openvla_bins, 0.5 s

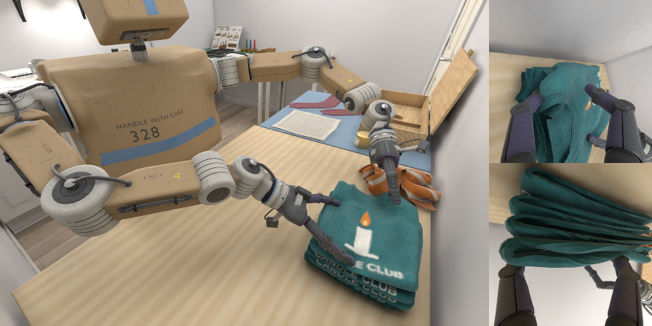R 204 136 479, 88 46 14, 17 -57 81, 126, tips 0 -75 146, 0 74 146. L 343 88 509, -7 91 -42, -53 -39 -75, 47, tips 0 31 146, 0 -32 147. Base. Camera 468, -1 -82 -57

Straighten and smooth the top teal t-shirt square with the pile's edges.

128 128 128 128 128 128 255 128 128 128 128 128 128 124 127 131 128 128 128 95 128 128 128 128 129 128 128 128 128
